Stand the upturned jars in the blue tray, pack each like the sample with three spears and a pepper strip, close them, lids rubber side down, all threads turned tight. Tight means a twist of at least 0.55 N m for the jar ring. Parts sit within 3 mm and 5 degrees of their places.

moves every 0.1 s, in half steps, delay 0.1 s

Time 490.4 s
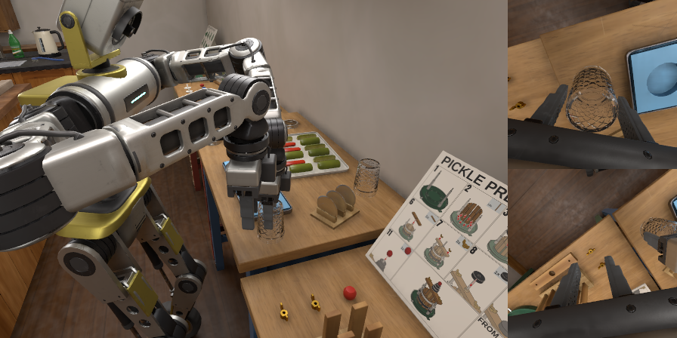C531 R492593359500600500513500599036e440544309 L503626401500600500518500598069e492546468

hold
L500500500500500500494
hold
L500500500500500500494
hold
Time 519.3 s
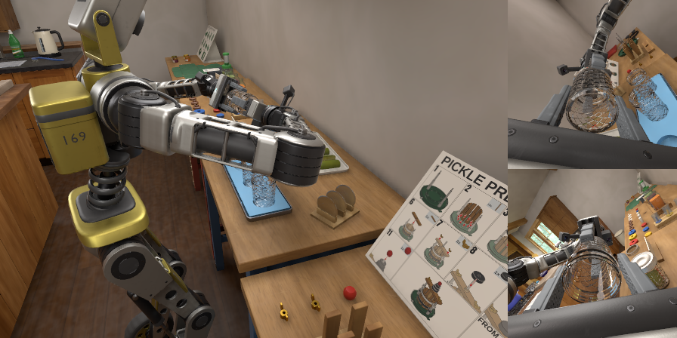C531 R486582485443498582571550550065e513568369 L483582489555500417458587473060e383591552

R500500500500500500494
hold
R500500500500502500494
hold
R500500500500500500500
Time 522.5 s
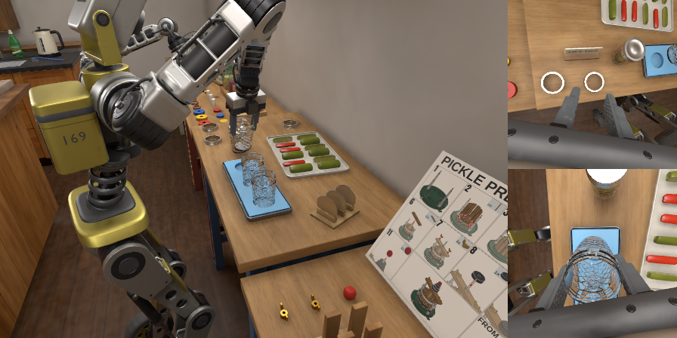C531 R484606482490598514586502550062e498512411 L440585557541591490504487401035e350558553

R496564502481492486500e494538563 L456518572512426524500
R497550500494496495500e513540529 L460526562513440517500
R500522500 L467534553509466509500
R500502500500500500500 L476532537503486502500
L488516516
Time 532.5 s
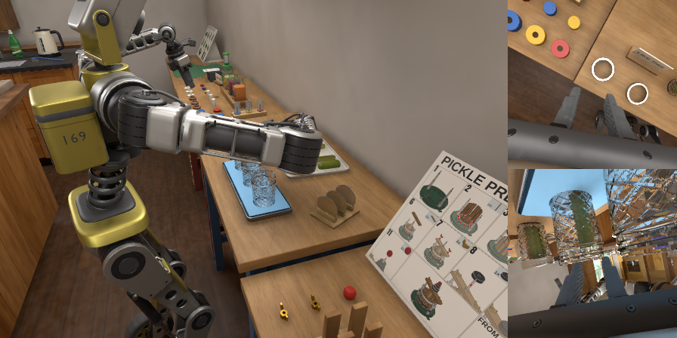C531 R484612479418537543453500412028e515573387 L429593575524596516555500416035e347558551

R503488500501500498508
R504468501501500496500
R521452505501498481500
R543442512502498460500
R567446516502496442500
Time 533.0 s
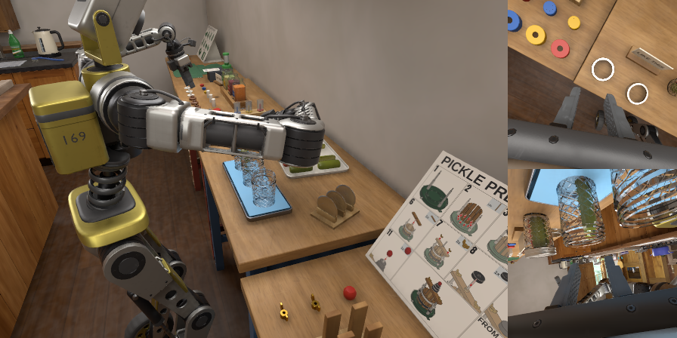C531 R487604480422546543454506411036e516569386 L429593575524596516555500416035e347558551

R582462520500492436500
R590480523498490434500e499426539
R591492524495488435500e496438544
R594502524492486435500e492452549
R592516522490484436500
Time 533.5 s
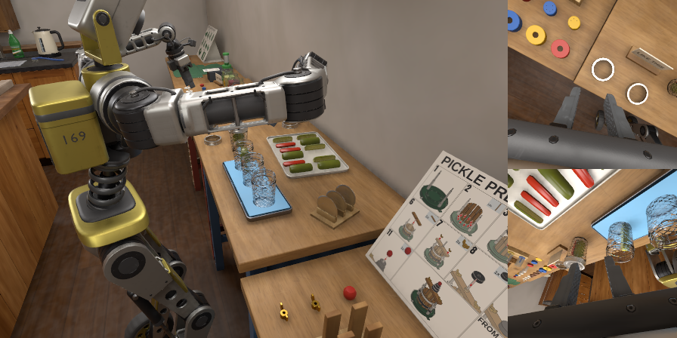C531 R511597486459584536474528407036e516549394 L429593575524596516555500416035e347558551

R590528523487482436500
R585538522484480437500
R579550520480480439500
R570562519476480441500
R558576515475482445500
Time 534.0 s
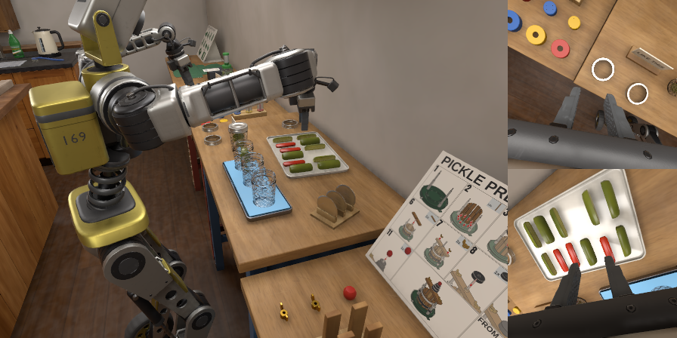C531 R535606491510598519507518402036e513542410 L429593575524596516555500416035e347558551

R548590512478486455500
R533594509484490471500
R518588506
R506564502500498497500
R501530498
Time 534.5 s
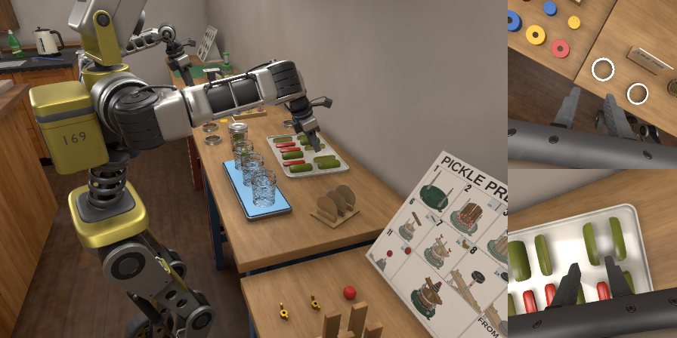C531 R545628494536593507519500402036e509551424 L429593575524596516555500416035e347558551

hold
hold
hold
R499522502500502500497
R496540502
R497540500500500500497
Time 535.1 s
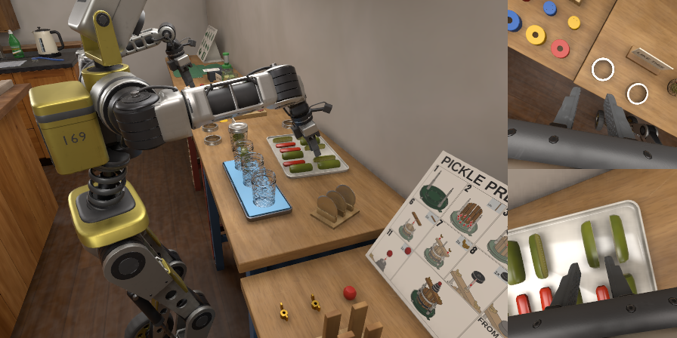C531 R545632494537593507519500402033e509554425 L429593575524596516555500416035e347558551

R500526500
R500512500500500500497
hold
R500500500500500500497
hold
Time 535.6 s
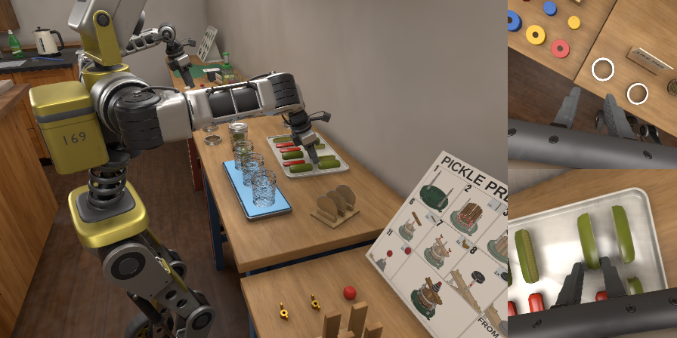C531 R545638494537593507519500402027e508558426 L429593575524596516555500416035e347558551

R500500500500500500497
hold
R500500500500500500497
hold
R500500500500500500497
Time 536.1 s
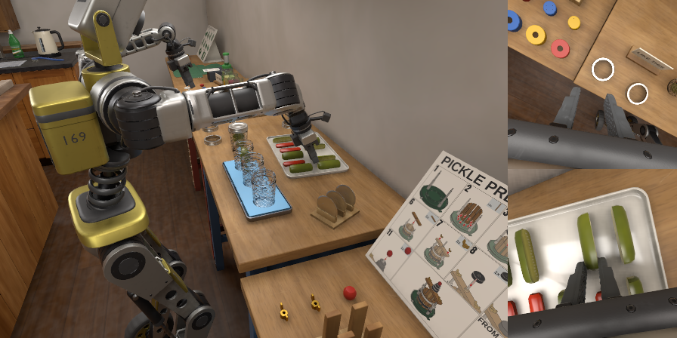C531 R545638494537593507519500402018e508558426 L429593575524596516555500416035e347558551

hold
hold
R500498500
R500478500
R498450499500500503500
R495424496508506516500e510454475
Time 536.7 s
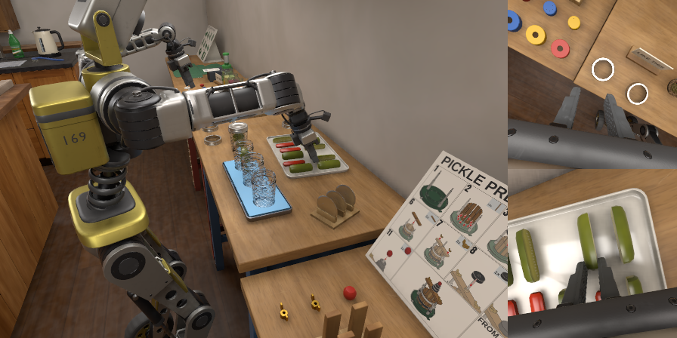C531 R545635494537593507519500402017e509555425 L429593575524596515555500416035e347558551

R490408493517512532500
R482404487522516545500
R474408481525518555500
R464414474524520559500
R453422466521520562500
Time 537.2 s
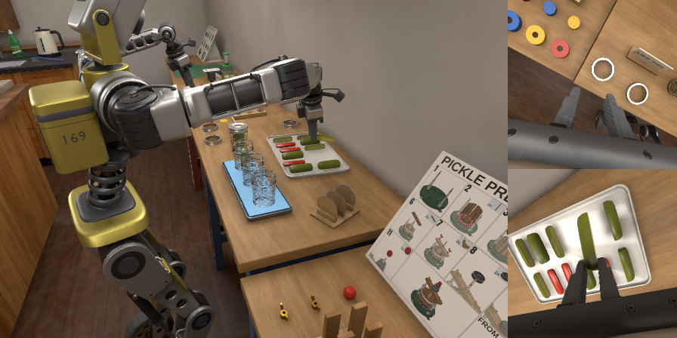C531 R541612491507598520504520402017e513547413 L429593575524596515555500416035e347558551

R442432461518518565500
R436444456512518565500
R429456451509516566500
R426464449506514566500
R422476444502512568500
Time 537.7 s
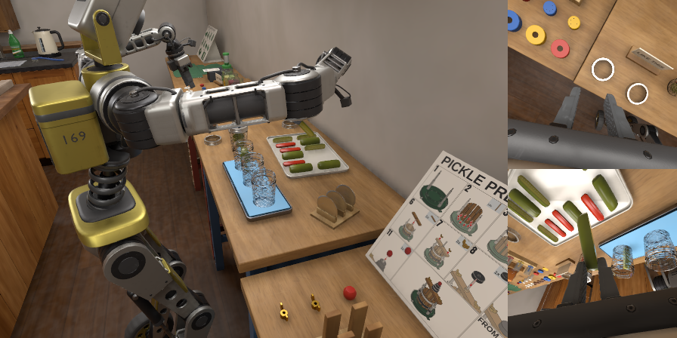C531 R522594479452579539469526409017e517552391 L429593575524596515555500416035e347558551

R419484444500510569500
R418494443498508565500
R419502444497504559500
R429514451498502540500
R444520462499500519500
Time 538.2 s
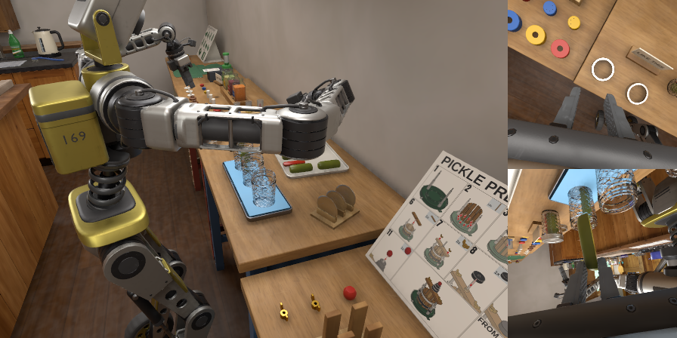C531 R503590465421543544453504412017e515561376 L429593575524596515555500416035e347558551

R468514477
R489506492
hold
hold
R500524500e503500507
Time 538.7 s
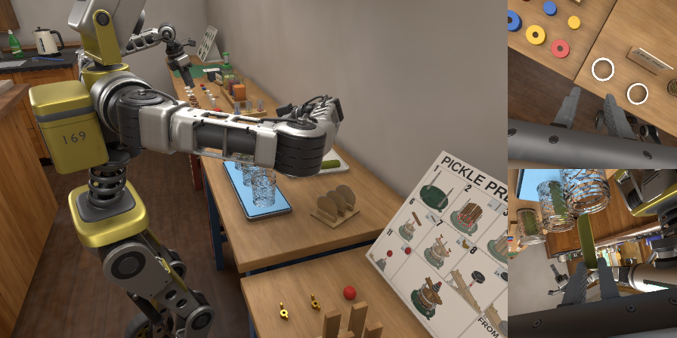C531 R495593460418537544453500412017e513564369 L429593575524596515555500416035e347557551

R497550500497500500500
R499566502
R500574500
R501560498
R500538500
